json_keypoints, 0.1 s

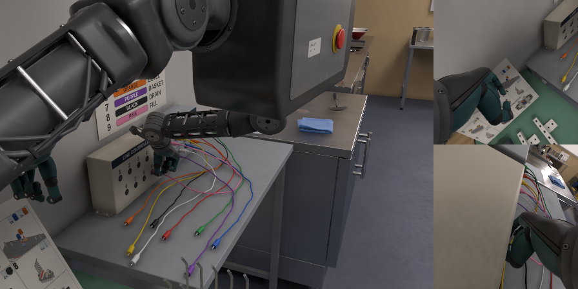R 523 -284 41, 13 19 -97, 6 -98 -18, 0, tips 17 39 106, 20 54 108, 6 45 63, -10 43 56. L 334 258 266, -21 0 -98, -98 1 21, 8, tips 17 -30 107, 18 -64 108, 6 -44 74, -10 -40 66. Base. Camera -306 647 672, 50 -77 -39, -84 -55 0
{"right": {"points": [507.2, -306.2, 157.5, 522.1, -274.1, 42.4, 523.2, -293.7, 38.8], "thumb": [17.2, 38.9, 106.3], "index": [20.2, 54.1, 107.8], "middle": [6.4, 45.0, 62.8], "ring": [-10.3, 43.2, 55.9]}, "left": {"points": [359.9, 258.7, 383.4, 320.5, 258.4, 269.2, 348.3, 258.2, 263.1], "thumb": [17.5, -30.2, 106.8], "index": [17.6, -63.8, 107.8], "middle": [6.2, -43.5, 74.0], "ring": [-10.0, -40.3, 66.2]}, "base": [0.0, 0.0, 0.000]}

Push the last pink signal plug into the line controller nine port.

{"right": {"points": [507.6, -306.1, 157.5, 522.3, -274.1, 42.4, 523.5, -293.8, 38.8], "thumb": [17.2, 33.9, 106.3], "index": [18.2, 60.1, 106.8], "middle": [6.4, 44.0, 71.8], "ring": [-10.3, 40.2, 62.9]}, "left": {"points": [359.6, 258.5, 383.5, 320.0, 258.1, 269.3, 348.1, 257.9, 263.2], "thumb": [17.5, -29.4, 106.9], "index": [17.5, -63.8, 107.6], "middle": [6.1, -43.8, 73.7], "ring": [-10.0, -40.0, 66.3]}}
